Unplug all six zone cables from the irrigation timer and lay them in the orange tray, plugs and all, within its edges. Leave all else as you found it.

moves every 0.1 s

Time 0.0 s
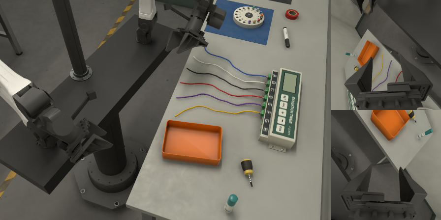C552 R456703383571570490538452421075 L508696470460561431456554572075

L500500500500500500460
L505501501502503492500
L513501502505507481500
L523502503509513467500
L534502503512519453500
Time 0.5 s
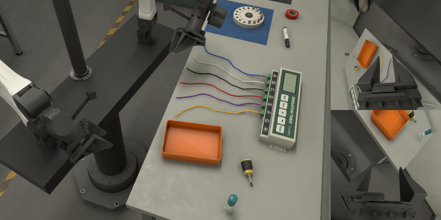C552 R456703383571570491538452421075 L508697470461564433460554574035

L547501500515522442500
L559501497517523436500
L572502492518520433500
L586501484518517431500
L596505477517513431500
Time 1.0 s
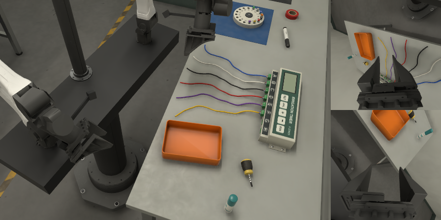C552 R456703383571570491538452421075 L521697467492585448513552584035

L602510469516509432500
L605511461514504434500
L606510454511499437500
L601512451508495443500
L591515451505492450500
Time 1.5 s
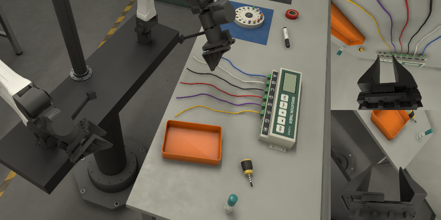C552 R456703383571570491538452421075 L550702452546578457547519586035

L581515452503490458500
L573511453500489465500
L564512457499489472500
L556513462498489479500
L550511467497489484500
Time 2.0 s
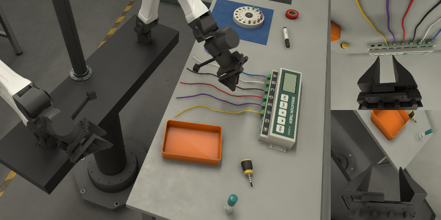C552 R456703383571570491538452421075 L569712439570562465543503590035

L544509472497490488500
L538510480497491491500
L534512486498491494500
L529512490499492496500
L525511493499493498500
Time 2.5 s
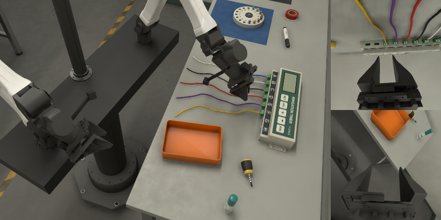C552 R456703383571570491538452421075 L579717433576557470536501593035

L521508494499494498500
L517506495
hold
hold
L510501499499497499500
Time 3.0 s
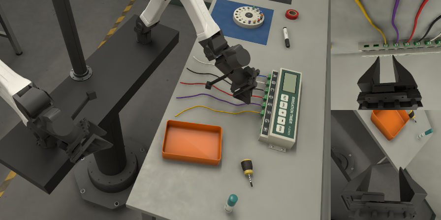C552 R456703383571570491538452421075 L581719432577557472534500594035

hold
hold
hold
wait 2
L514507497499497499500
L521513494
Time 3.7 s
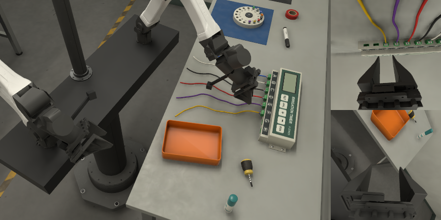C552 R456703383571570491538452421075 L582719431577557472534501594035

L525524492500497502500
L525533492502498505500
L523536493502498506500
L520535495503498508500
L516532497503499508500
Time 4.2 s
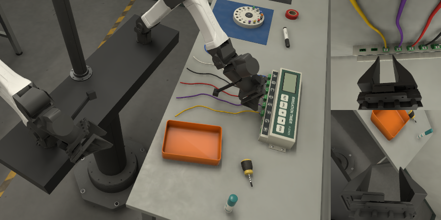C552 R456703383571570491538452421075 L589726428577559474532500595035

L514528498502499508500
L512524499502500508500
L510521499
L508518499
L506515499
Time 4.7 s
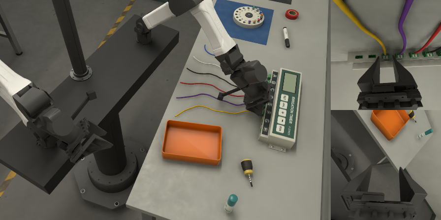C552 R456703383571570491538452421075 L594732427574563476531500595035

L504513500
hold
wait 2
L502508501500499502500
hold
hold
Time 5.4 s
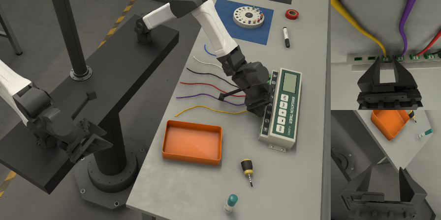C552 R456703383571570491538452421075 L594733427573564476532500595035

L502508501500499502465
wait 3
L500506502501499502500
L492497503503500502500
L483488504505500503500
L473485508508501505500
L465484513511502507500
L459484517513502508500
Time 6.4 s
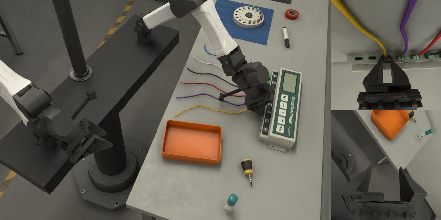C552 R456703383571570491538452421075 L593732426573564475532500595019

L454484520515503510500
L452484521516503511500
L452483521516503511500
L454483520
hold
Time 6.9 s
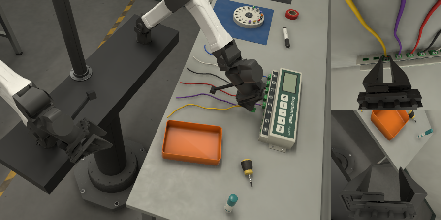C552 R456703383571570491538452421075 L583728429567571479536494593019

L486495512
hold
hold
hold
hold
hold
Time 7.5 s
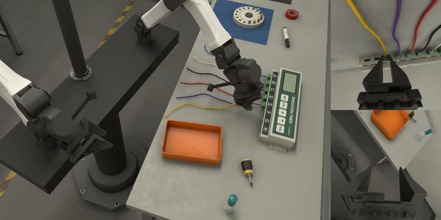C552 R456703383571570491538452421075 L581729430566573481536492593019

L497482504501501498500
L498465501499502496500
L500443498497502493500
L502419496494503490500
L502402493492504489500
L500393491490505488500
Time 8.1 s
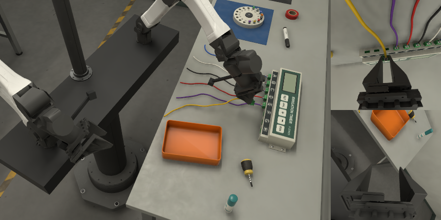C552 R456703383571570491538452421075 L581717430568570478537493593019

L498389490490506489500
L494389489490507489500
L490390490490508490500
L486393490490509491500
L483395489489510493500
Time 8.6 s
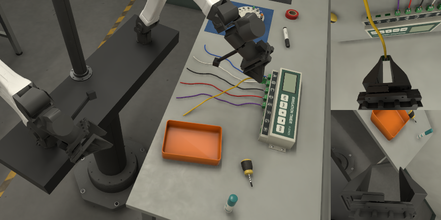C552 R456703383571570491538452421075 L582684427575557467540500592019

L482399485487511494500
L482412474484511498500
L481426462480512501500
L480437452476511503500
L479451444473510505500
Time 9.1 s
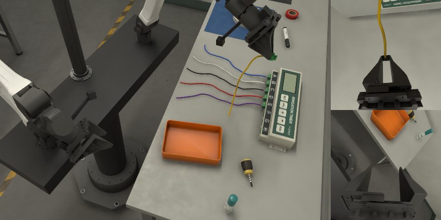C552 R456703383571570491538452421075 L579651420575543450549514586019

L477475439474508508500
L475496438476507511500
L475508441478505512500
L478509446479504511500
L481506453480502510500
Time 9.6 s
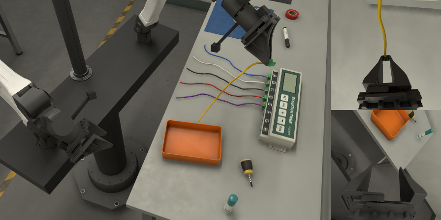C552 R456703383571570491538452421075 L571646405569536437553535577019

L485507460483502509500
L489509466486501508500
L491511470489501506500
L492512476492501505500
L493512480
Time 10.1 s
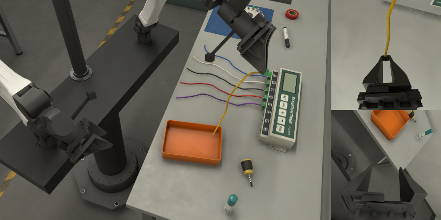C552 R456703383571570491538452421075 L566645395565531431550551570019

hold
L498510488
L499511490499501502500
L500512492
hold
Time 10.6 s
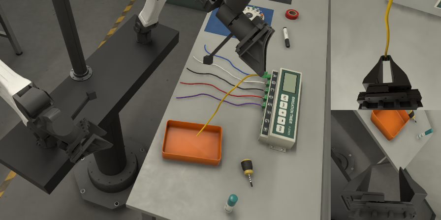C552 R456703383571570491538452421075 L565645393565529429550553568019

hold
hold
hold
hold
hold
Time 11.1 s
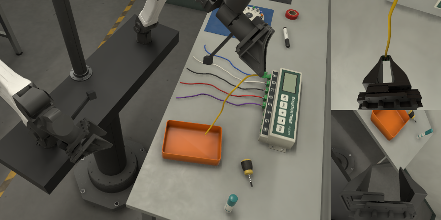C552 R456703383571570491538452421075 L565645393565529429550553568019

hold
hold
hold
hold
hold
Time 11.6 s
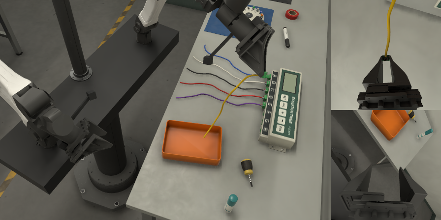C552 R456703383571570491538452421075 L565645393565529429550553568019

hold
hold
hold
hold
hold
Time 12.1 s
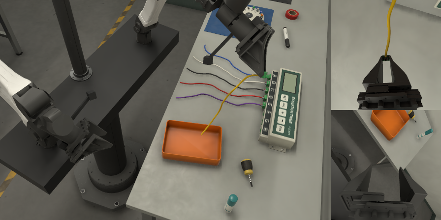C552 R456703383571570491538452421075 L565645393565529429550553568019

hold
hold
hold
hold
hold
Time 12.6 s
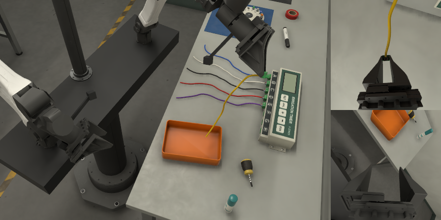C552 R456703383571570491538452421075 L565645393565529429550553568019

hold
hold
hold
hold
hold
L511520490499500502500
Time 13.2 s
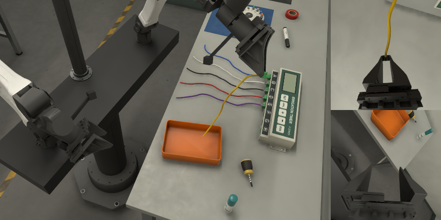C552 R456703383571570491538452421075 L565645393565529429550553568019

L519531488498499503500
L517547482498497505500
L506560478499495507500
L490559480500495508500
L474551482500496508500
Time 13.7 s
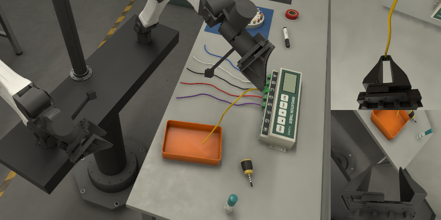C552 R456703383571570491538452421075 L567655390565532431547555569019

L466550481501497507500
L462554478502498507500
L461561478504498508500
L462569481507497510500
L464578487510496512500
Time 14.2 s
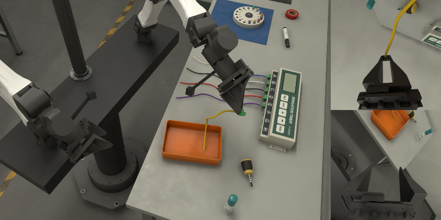C552 R456703383571570491538452421075 L554674384561543433542555573019

L465589493514494515500
L468601500517493517500
L471606507518492519500
L475606512518492520500
L479601515517493520500
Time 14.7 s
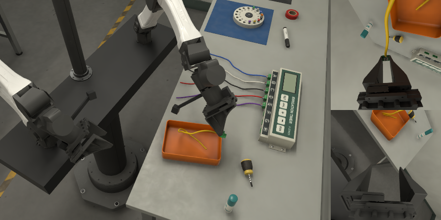C552 R456703383571570490538452421075 L543702381555561443530549582019

L486588513514493518500
L491574509510493516500
L494564508508493514500
L496555506507493513500
L497546504506494511500
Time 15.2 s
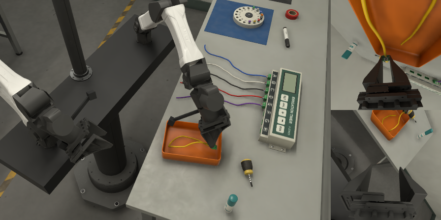C552 R456703383571570491538452421075 L541725385549575455517542589019

L498538502505495509500
L499529501
L500522501
L501517501502498504500
L501512500
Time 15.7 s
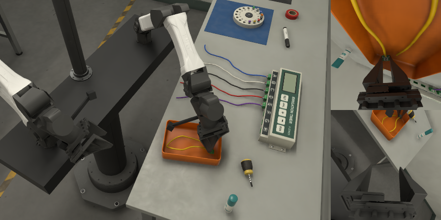C552 R456703383571570491538452421075 L540732385546579459513540591019

hold
hold
L500500500500500500500
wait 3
L500501501500500500516
hold
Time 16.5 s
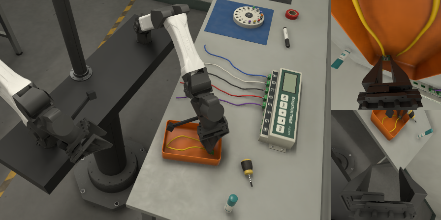C552 R456703383571570491538452421075 L540732385546579459513539591021

hold
hold
L500500501
L500487500499502496500
L501470500498505489500
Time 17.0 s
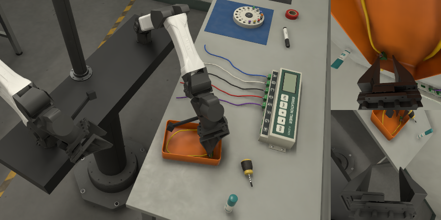C552 R456703383571570491538452421075 L540732385546579459513539591035

L502450504497508482500
L506429510497511475500
L514413519497512470500
L526406528497512468500
L538418542500509469500
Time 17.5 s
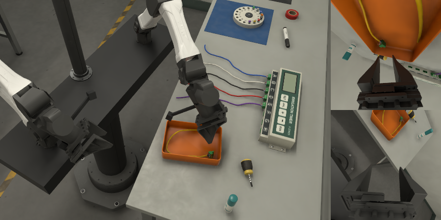C552 R456703383571570490538452421075 L540718390555570454528536589035

L549440556504505471500
L557466567509502475500
L564488575512498479500
L563502576514498482500
L560508572513498485500
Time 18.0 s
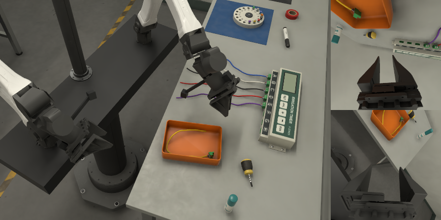C552 R456703383571570491538452421075 L557706410569558456537523590035

L556514566513499487500
L554521560512500489500
L555526557512500491500
L557530554511500492500
L559534541509500494500
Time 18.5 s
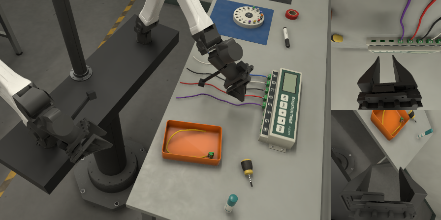C552 R456703383571570491538452421075 L576713431577556468534506594035

L558539526507500497500
L548547514507501502500
L537546502506502506500
L531535493504502507500
L525528491503502507500
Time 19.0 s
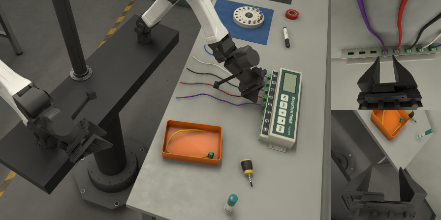C552 R456703383571570491538452421075 L591727439577559475531499595035

L518526493503502508500
L513526497
L509525500503501507500
L506521502
L504516501
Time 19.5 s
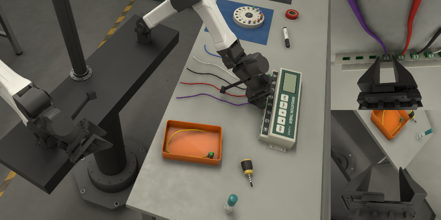C552 R456703383571570490538452421075 L597733436574563476532499595035

L503511500
hold
hold
hold
hold
L502508501501500502465
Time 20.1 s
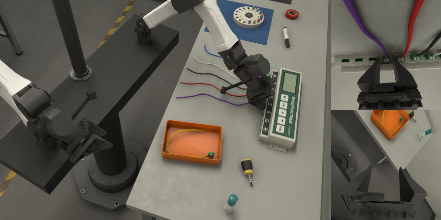C552 R456703383571570490538452421075 L598734436573564476532499595035

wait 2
L502508501501501502500
L498504501
L490494501502500502500
L481487503504500503500
L472485506506501505500
L466484511509501507500
L462484514510501508500
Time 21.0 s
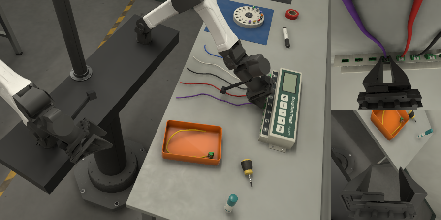C552 R456703383571570491538452421075 L597733436573564475533499595019

L458484516512502510500
L456484517513502511500
L456483517
hold
hold
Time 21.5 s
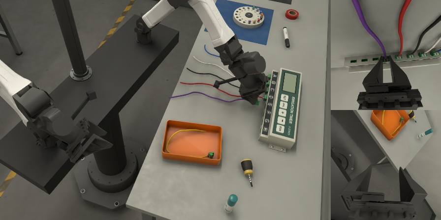C552 R456703383571570491538452421075 L589731438569570479534494594019

hold
hold
L493502509504499502500
hold
L496499506
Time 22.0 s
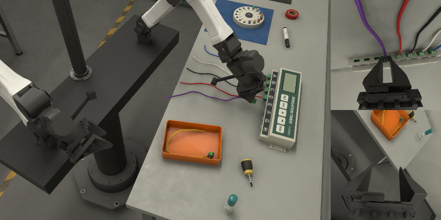C552 R456703383571570490538452421075 L586729439567572481535492593019

L500483501500499498500
L505462495497500495500
L505439494496500492500
L505417494495501489500
L505397494493501487500
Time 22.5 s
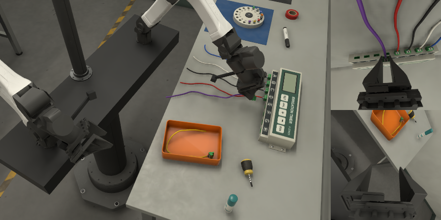C552 R456703383571570491538452421075 L585725439567572481535492593019

L504385493493501485500
L501384494493501485500
L497389496494501487500
L493396498495501488500
L490401499496501490500
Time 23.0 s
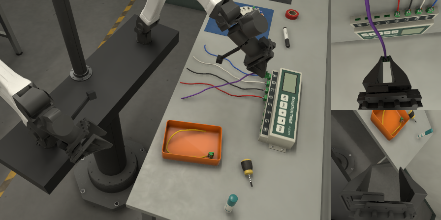C552 R456703383571570490538452421075 L587687436577557472536498593019

L488402499496501490500
L487400497495501489500
L485408489493501490500
L484420479492501491500
L482428468489501490500
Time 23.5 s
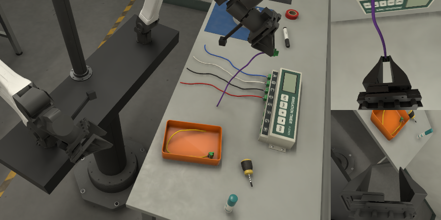C552 R456703383571570491538452421075 L585658431582545466538502593019

L478433457485501489500
L473448448483500489500
L467468440483500491500
L466485438484500493500
L467494439484499494500
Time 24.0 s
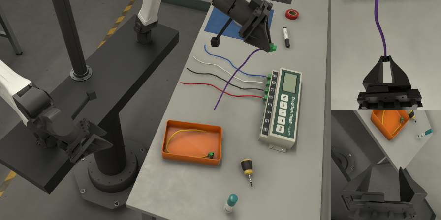C552 R456703383571570491538452421075 L573642415584530455543513590019

L471498446485499494500
L475502454487498495500
L480505463490498496500
L484506468492498497500
L488507474
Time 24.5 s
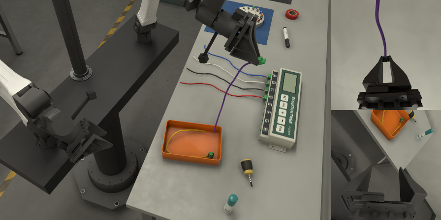C552 R456703383571570490538452421075 L563641402584521451545521587019

L492509480496498499500
L495510485
hold
hold
hold
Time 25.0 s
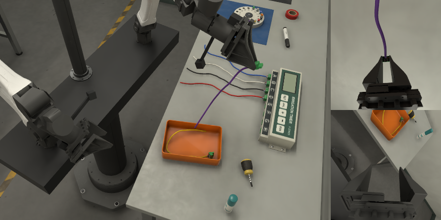C552 R456703383571570490538452421075 L560641398585519451545523586019

hold
hold
hold
hold
hold
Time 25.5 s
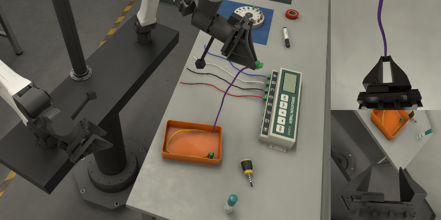C552 R456703383571570490538452421075 L560641398585519451545523586019

hold
hold
hold
hold
hold
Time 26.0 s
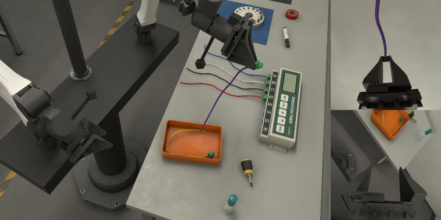C552 R456703383571570490538452421075 L560641398585519451545523586019

hold
hold
hold
hold
hold
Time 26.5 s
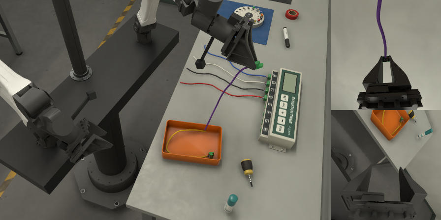C552 R456703383571570490538452421075 L560641398585519451545523586019

hold
hold
hold
hold
hold
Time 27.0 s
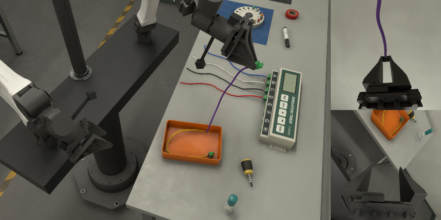C552 R456703383571570490538452421075 L560641398585519451545523586019

hold
hold
hold
hold
hold
